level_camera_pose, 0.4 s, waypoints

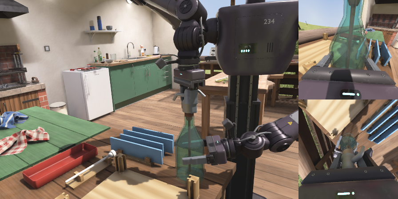R 113 205 622, 0 100 0, -33 1 94, 42. L 101 366 623, -98 15 15, 15 1 99, 94. Base. Camera 1239, -2 27 96, 100 6 0
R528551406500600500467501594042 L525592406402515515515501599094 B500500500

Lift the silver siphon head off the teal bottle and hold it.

R528546405500600500467500594022 L525593406403517515516500599070
